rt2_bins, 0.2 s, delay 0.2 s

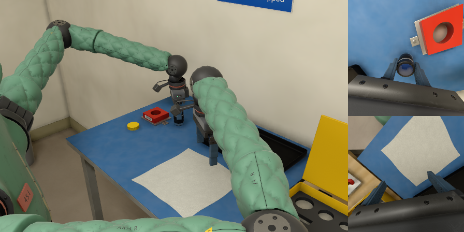R 639 55 162, 0 0 -100, 0 100 0, 110. L 663 501 47, 0 0 -100, 10 99 0, 41. Base. Camera 370 -763 739, 19 86 -48, 97 -23 -4

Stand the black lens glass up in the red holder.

0 128 128 128 128 128 128 0 128 128 134 128 128 128 187 128 128 128
